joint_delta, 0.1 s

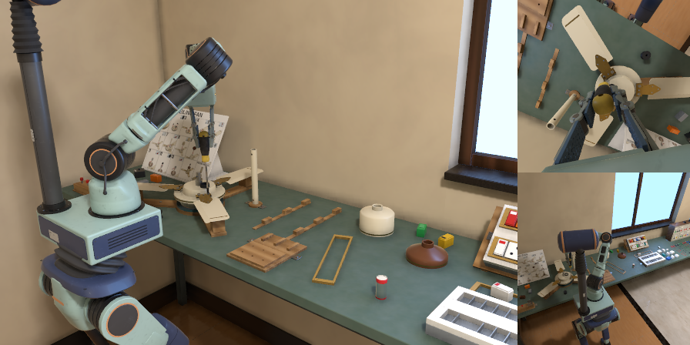R joints 52 50 99 109 -50 85 -164, 430 84 260, 0 -3 -100, -67 74 -2, 31. Torso joints 322. Base. Camera -651 -1167 689, 69 65 -31, 67 -74 -3

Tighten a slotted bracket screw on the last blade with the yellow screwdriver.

R500499499500501500501491
